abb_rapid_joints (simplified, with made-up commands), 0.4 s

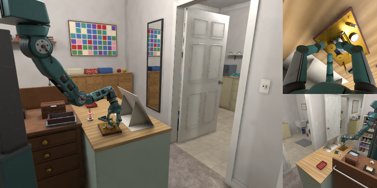R joints 7 28 68 -40 -102 -87, 513 -124 59, -1 1 -100, 30 95 1, 35, tips 0 -25 153, 23 13 152, -22 13 152. Torso joints 806. Base. Camera -423 -772 545, 88 41 -23, 43 -90 1
MoveAbsJ [7.3,28.2,68.5,-39.8,-101.8,-86.8], v10, fine, tool0;
g_MoveTo 34.7;
Set_thumb [0.0,-25.2,152.6];
Set_index [23.0,13.3,152.5];
Set_middle [-21.8,12.6,152.3];
Set_torso [805.7];
Set_base [0.0,0.0,0.0];

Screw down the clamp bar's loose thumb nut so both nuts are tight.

MoveAbsJ [8.9,18.6,84.2,-32.2,-79.3,-125.2], v200, fine, tool0;
g_MoveTo 33.7;
Set_thumb [0.0,-25.2,152.8];
Set_index [21.5,13.0,151.7];
Set_middle [-21.5,12.2,152.7];
